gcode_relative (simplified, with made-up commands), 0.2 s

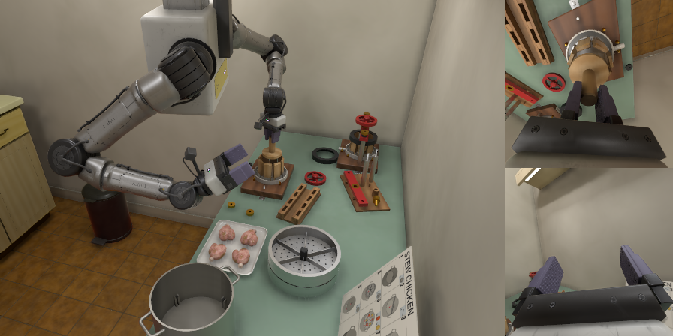R 199 -323 1256, 82 28 49, 28 -96 9, 94. L 243 217 1034, 1 1 -100, -77 64 0, 25. Base. Camera 308 -1129 1757, -9 84 -54, 99 11 0

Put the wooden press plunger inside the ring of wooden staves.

T2 G91 G1 X-2.3 Y2.9 Z-4.6 A0.0 B0.0 C-0.4 S0.0
